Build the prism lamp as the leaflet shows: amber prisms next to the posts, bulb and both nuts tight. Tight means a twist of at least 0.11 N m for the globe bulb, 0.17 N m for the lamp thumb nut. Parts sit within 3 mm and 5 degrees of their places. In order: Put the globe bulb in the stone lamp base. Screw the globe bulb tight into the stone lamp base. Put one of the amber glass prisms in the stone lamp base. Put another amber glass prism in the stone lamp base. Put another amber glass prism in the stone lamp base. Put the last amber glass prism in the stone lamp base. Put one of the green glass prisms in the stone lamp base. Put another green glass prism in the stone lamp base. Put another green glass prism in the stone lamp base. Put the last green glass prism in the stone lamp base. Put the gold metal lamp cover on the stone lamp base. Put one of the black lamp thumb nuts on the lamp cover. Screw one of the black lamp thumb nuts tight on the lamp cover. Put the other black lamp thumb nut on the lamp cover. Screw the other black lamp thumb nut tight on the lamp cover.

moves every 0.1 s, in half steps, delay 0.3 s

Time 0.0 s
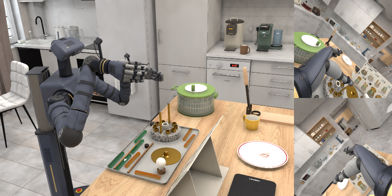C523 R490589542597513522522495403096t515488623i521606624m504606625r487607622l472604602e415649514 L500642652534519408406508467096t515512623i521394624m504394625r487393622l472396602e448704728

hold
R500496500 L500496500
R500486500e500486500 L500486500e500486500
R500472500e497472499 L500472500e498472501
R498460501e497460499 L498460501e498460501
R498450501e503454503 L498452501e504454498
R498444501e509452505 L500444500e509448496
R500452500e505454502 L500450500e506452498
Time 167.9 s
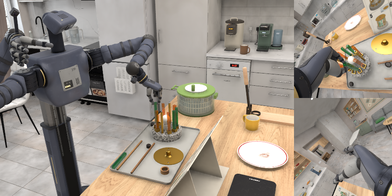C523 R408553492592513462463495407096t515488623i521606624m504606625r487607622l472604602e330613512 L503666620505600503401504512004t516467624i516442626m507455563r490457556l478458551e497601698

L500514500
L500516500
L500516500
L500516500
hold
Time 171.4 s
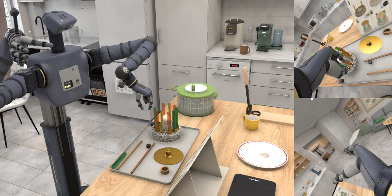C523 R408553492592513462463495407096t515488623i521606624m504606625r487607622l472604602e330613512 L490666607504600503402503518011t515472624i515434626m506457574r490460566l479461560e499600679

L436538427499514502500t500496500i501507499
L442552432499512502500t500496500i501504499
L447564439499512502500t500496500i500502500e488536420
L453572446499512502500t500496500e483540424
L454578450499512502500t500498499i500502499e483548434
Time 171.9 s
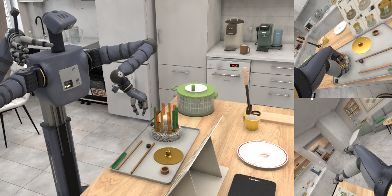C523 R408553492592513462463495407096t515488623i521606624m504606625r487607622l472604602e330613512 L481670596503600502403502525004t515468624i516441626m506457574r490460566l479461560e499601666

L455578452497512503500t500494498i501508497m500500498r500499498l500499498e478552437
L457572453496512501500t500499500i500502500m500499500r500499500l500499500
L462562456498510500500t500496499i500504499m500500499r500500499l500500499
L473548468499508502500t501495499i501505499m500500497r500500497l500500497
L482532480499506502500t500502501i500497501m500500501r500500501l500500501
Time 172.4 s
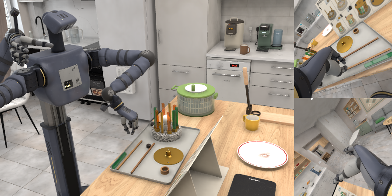C523 R408553492592513462463495407096t515488623i521606624m504606625r487607622l472604602e330613512 L468690581501600501406500535000t515463623i516445624m506457574r490460565l479461559e494613646

L492514492
Lr500500502l500500502
Li499498500m500500501r500500501
hold
L500500500
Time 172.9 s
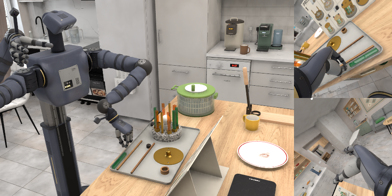C523 R408553491592513462463495407096t515488623i521606624m504606625r487607622l472604602e330613512 L461701573500600500409499541000t515462624i517445625m506456573r490460565l479461559e489621638

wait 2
L497514488
L492526477500498498500
L493530479
L498526490e488512485
L504518507
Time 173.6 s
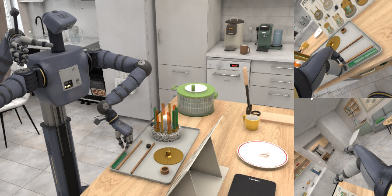C523 R408553492592513462463495407096t515488623i521606624m504606625r487607622l472604602e330613512 L461703572499600500409500541000t515463624i516444625m506456574r490460566l478461559e489622638

L512510522
L515504535
L519504541500502500500t499500500
L521504542
L521504542i500499501
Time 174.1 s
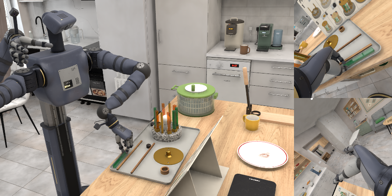C523 R408553491592513462463495407096t515488623i521606624m504606625r487607622l472604602e330612512 L461707572500600500409501541000t516463624i516444625m506456574r490460566l478461559e487625636

L519504543e516490531
L519504543t499500500
L519504543502502501500
L519504543
L519504543t499500500
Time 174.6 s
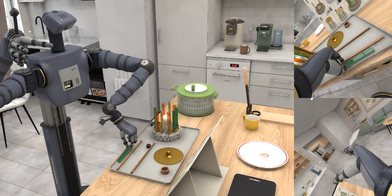C523 R408553491592513462463495407096t515488623i521606624m504606625r487607622l472604602e330613512 L466707583501600499409501542000t515463624i516444626m506456574r490460566l478461559e493623645

L519504543
L519504543i499498500e511490536
L521504542500502500500t499500500
L519506543
L519504543
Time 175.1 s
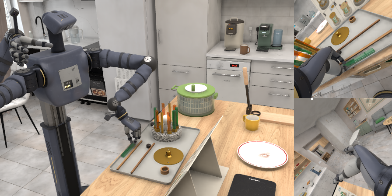C523 R408553492592513462463495407096t515488623i521606624m504606625r487607622l472604602e330613512 L471707593500600500409500542000t515463624i516444626m506456574r490460566l478461559e497622655

L519504543
L520504540502502500500
L521504534502504500500e506512556
L519504526500508500500
L518504520500510500500
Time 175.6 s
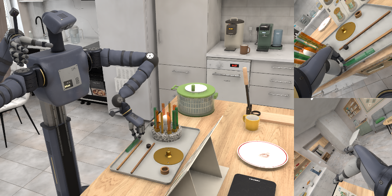C523 R408553492592513462463495407096t515488623i521606624m504606625r487607622l472604602e330612512 L476707604500600499410500543000t515463624i516443625m506456574r490460566l478461559e500620667

L518504514500510500500e501500537
L515504509500510502500e499508535
L515504509502508501500e499512535
L515504509500508500500e499504529
L515504509500508500500
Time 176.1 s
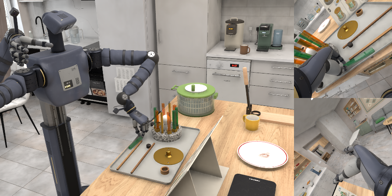C523 R408553492592513462463495407096t515488623i521606624m504606625r487607622l472604602e330613512 L481707609500600499413501550000t515463624i516443625m506456574r490460566l478461559e501621679

Lt500500501
hold
hold
hold
L502494501t500504499i499495500
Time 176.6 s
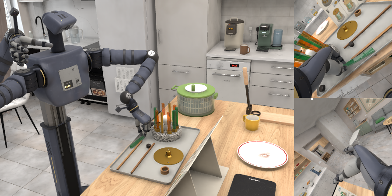C523 R408553492592513462463495407096t515488623i521606624m504606625r487607622l472604602e330613512 L484707610500600500417500555000t515463625i516443625m506456574r490460566l478461559e500621685

L501486506t500510499i498490500
L501476514i499491500
L499472521t500505500i499496500
L499476521
L501484518i500501500
hold
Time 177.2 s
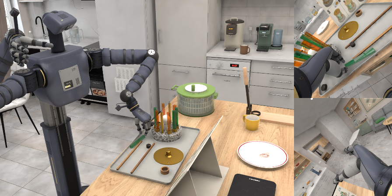C523 R408553491592513462463495407096t515488623i521606624m504606625r487607622l472604602e330613512 L484705612500600500417500555009t515470624i515435625m506456574r490460566l478461559e500619687

L500498502
hold
hold
hold
hold
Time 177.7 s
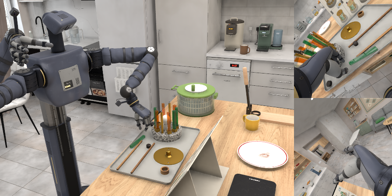C523 R408553492592513462463495407096t515488623i521606624m504606625r487607622l472604602e330613512 L484701615500600500417500555010t515471624i515435626m506456574r490460566l478461559e500617692

L499514488
L499526473500502500500
L497532472e502518460
L499534480e502514468
L499530490
L500524500
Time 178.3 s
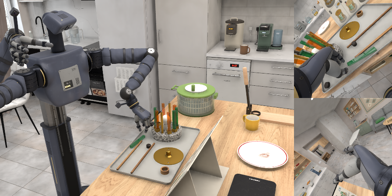C523 R408553492592513462463495407096t515488623i521606624m504606625r487607622l472604602e330613512 L484704613500600500417500556010t515471624i515435626m506456574r490460566l478461559e500619689

L499512502
hold
hold
L500502500
Lt500496500i500505500
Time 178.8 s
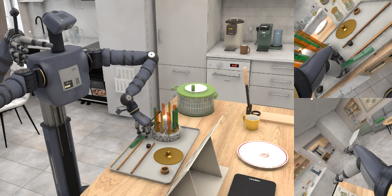C523 R408553492592513462463495407096t515488623i521606624m504606625r487607622l472604602e330613512 L484710610500600500417500556010t515471624i515435625m506456574r490460566l478461559e500623684

Lt500495500
Lt500495500i501506500
Lt500495500i501507500
Lt500499500i501507500
Lt501498499i501504499
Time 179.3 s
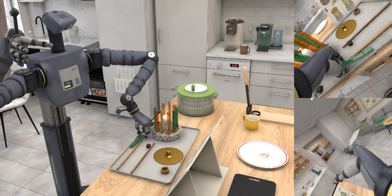C523 R408553492592513462463495407096t515488623i521606624m504606625r487607622l472604602e330613512 L484710610500600500417500556007t515469624i515437626m506456574r490460566l478461559e500623684

Lt501494498i501507497m500500498r500500498l501500498
Li501505497m500500497r500500497
L498500500t500491498i501507498l501500497
L497484497499500502500t500492498m500500497r500500497
L494464493495500503500m500500497r500500497l500500498
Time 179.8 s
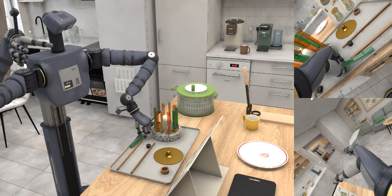C523 R408553491592513462463495407096t515488623i521606624m504606625r487607622l472604602e330613512 L484710610500600500417500556004t515467625i516441626m506456574r490460566l479461559e500623684

L493448489491500504500
L490442484489500507500i501508498m500500497r500499498l500499498e500472515
L484442477489500507500e503466503
L480442470489500507500e501476498
L476446461490500509500e503482487
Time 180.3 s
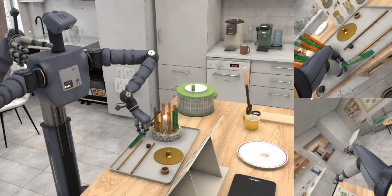C523 R408553491592513462463495407096t515488623i521606624m504606625r487607622l472604602e330613512 L482704608498600496417500556003t515466624i516440626m506456569r490460561l479461555e500620687

L472452455488502509500e500482475
L467462453487502507500
L465466451487500507500
L469472450489500507500
L478474454491500506500
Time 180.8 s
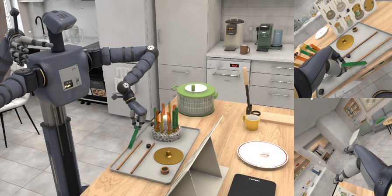C523 R408553491592513462463495407096t515488623i521606624m504606625r487607622l472604602e330612512 L476689599491599486417500556002t515466624i516441626m506456567r491459560l479460554e501614684

L500462467493500506500e499478488
L520446481
L532436490
L533438494t502494499
L530450495
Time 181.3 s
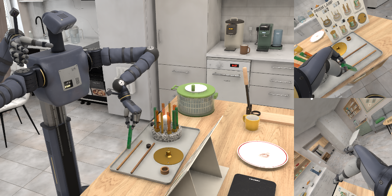C523 R408553491592513462463495407096t515488623i521606624m504606625r487607622l472604602e330612512 L470681587485596478417500556002t514466624i516442626m506456567r491459560l479460554e501612676

L522466497
L510482498
hold
L500500500
hold
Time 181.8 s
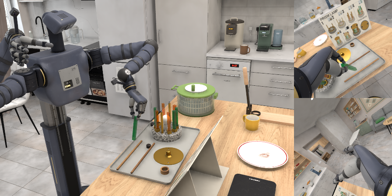C523 R408553492592513462463495407096t515488623i521606624m504606625r487607622l472604602e330612512 L478667585484596477417500556003t515467625i516441626m506456567r491459560l479460554e500604681

hold
hold
L507496521503502497500t502488496i502510496r499499499e496488516
L517492543509504494500t502484495i502514495m500500498r499499498l500500499
L528488569512506491500m500500497l500499498
L534486586515508488500i503515495r500499497
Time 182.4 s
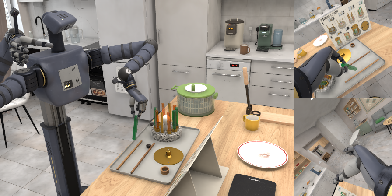C523 R408553491592513462463495407096t515488623i521606624m504606625r487607622l472604602e330612512 L478666585485596477417500556003t515467625i516441626m506456567r491459560l479460554e500604681

L537486598519510485500m500500497l500499498e482492591
L538486602521510484500e475492595
L540486601519510485500e465500600
L540486599519510485500
L540486595521510486500
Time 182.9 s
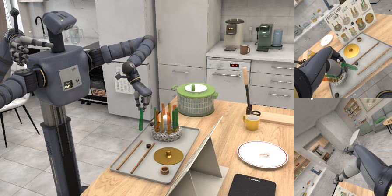C523 R408553492592513462463495407096t515488623i521606624m504606625r487607622l472604602e330612512 L487663606494599491422501562002t515466625i517441626m507456564r490458557l478458552e496600704

L543492582519508487500
L548502535512506491500
L550512485
L545514464
L533512467e516486467
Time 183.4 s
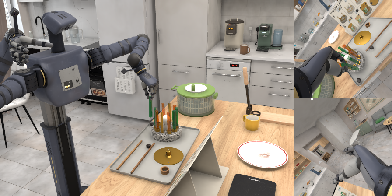C523 R408553492592513462463495407096t515488623i521606624m504606625r487607622l472604602e330613512 L499660631507599507427500568002t515466625i517441626m507456563r490458556l478458551e487605724

L516506483
hold
hold
hold
Lt503485496i501515495m500499500r500499499
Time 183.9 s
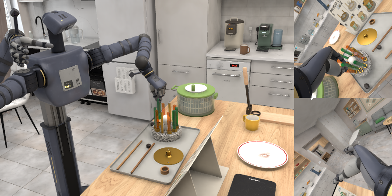C523 R408553491592513462463495407096t515488623i521606624m504606625r487607622l472604602e330613512 L507663624508599509428499569002t515466625i517441626m507456563r490458556l478458551e490603718

hold
hold
hold
hold
hold
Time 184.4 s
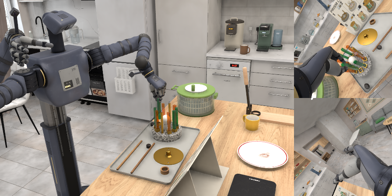C523 R408553491592513462463495407096t515488623i521606624m504606625r487607622l472604602e330613512 L507663625508599509428500569002t516466625i516441626m507455563r490457556l478458551e490603718

L493512506498498500500
L488524511497496503500
L488526511497498503500
L494522508496500501500
L497518503
